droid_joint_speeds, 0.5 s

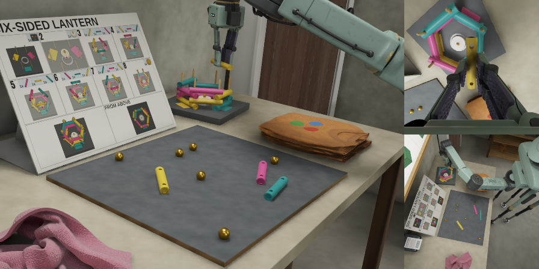R joints -18 113 91 81 67 93 -24, 739 -237 147, 0 1 -100, -63 -77 0, 16. Torso joints 601. Base. Camera 312 1091 415, 31 -89 -33, -93 -36 8

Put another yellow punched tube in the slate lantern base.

[0.12, -0.04, 0.05, -0.07, 0.02, -0.03, -0.11, 0.90, 0.000, 0.000, 0.000, 0.000]
